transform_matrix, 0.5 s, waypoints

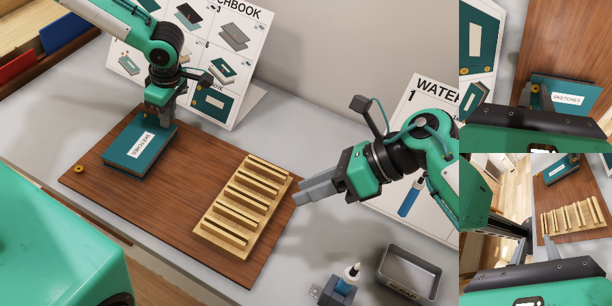R 465 -223 215, -39 62 -68, 91 15 -39, 36. L 574 162 61, 0 1 -100, -98 -17 0, 18. Base. Camera 44 -311 771, 57 32 -76, 56 -83 7
right matrix: 0.143 0.910 -0.390 0.465 0.771 0.145 0.620 -0.223 0.621 -0.389 -0.680 0.215; gripper: 0.036
left matrix: 0.174 -0.985 0.001 0.574 -0.985 -0.174 0.010 0.162 -0.010 -0.003 -1.000 0.061; gripper: 0.018
base: 0.000 0.000 0.000

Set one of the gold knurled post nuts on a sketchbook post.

right matrix: 0.143 0.910 -0.390 0.465 0.771 0.145 0.621 -0.224 0.621 -0.389 -0.680 0.215
left matrix: -0.412 -0.911 0.002 0.574 -0.911 0.412 0.006 0.161 -0.007 0.001 -1.000 0.059; gripper: 0.015
